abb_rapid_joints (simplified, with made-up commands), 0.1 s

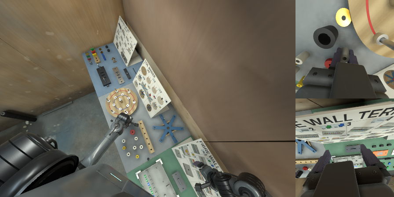R joints 37 77 -80 132 -63 -35 166, 221 -325 227, 0 0 -100, -50 -87 0, 94. L joints -25 -2 0 97 5 -72 81, 263 241 35, 1 0 -100, 100 -6 1, 25. Torso joints 680. Base. Head 29 68. Camera 210 27 968, 33 18 -93, 48 -88 0
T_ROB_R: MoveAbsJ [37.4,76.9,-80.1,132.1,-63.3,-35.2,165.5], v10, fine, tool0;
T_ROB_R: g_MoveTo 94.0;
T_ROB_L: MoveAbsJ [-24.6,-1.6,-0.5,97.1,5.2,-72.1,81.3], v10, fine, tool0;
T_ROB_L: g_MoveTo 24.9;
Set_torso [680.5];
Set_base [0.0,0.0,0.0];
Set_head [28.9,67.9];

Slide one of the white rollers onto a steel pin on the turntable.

T_ROB_L: MoveAbsJ [-25.1,-1.7,1.4,103.8,4.8,-78.4,80.0], v300, fine, tool0;
T_ROB_L: g_MoveTo 0.0;
Set_head [28.8,67.9];
